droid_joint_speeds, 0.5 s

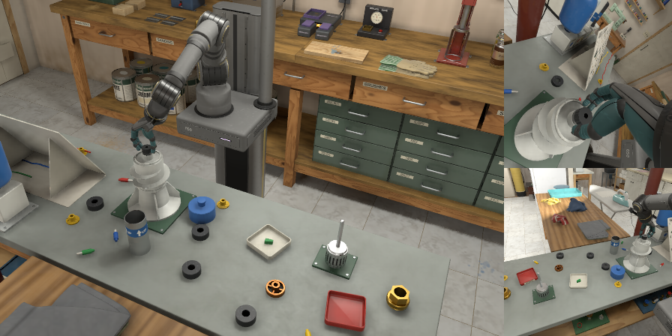R joints -39 31 -33 85 -14 76 108, 503 23 230, 1 9 -100, -9 -99 -9, 38, tips 13 14 105, 20 65 105, 6 65 105. Torso joints 575. Base. Camera 1407 797 1014, -73 -34 -60, -44 90 2

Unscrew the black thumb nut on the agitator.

[0.36, 0.48, -0.08, -0.75, 0.70, 0.84, 1.10, 0.53, 0.000, 0.000, 0.000, 0.000, 0.000, 0.000, 0.000, 0.000, 0.000, 0.000, 0.000, 0.000, 0.000]
